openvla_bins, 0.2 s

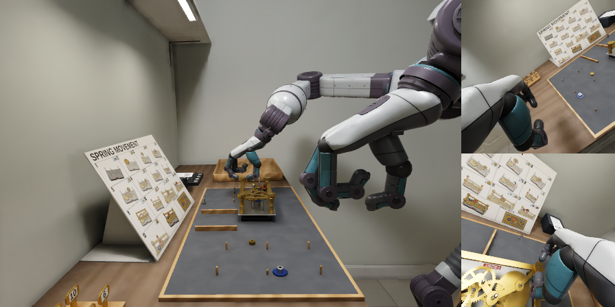R 46 99 1045, 3 99 16, -92 -4 39, 15, tips 24 33 133, 26 83 135, 9 55 92. L 171 81 393, 3 99 16, 99 -1 -12, 19, tips 25 -31 133, 25 -85 136, 9 -55 92. Base. Camera 357, -3 -99 -16

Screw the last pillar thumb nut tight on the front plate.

126 127 127 127 78 120 32 128 128 128 128 128 128 128 128 128 128 128 128 128 128 128 39 128 128 128 128 128 128 128 128 128 128 128 128
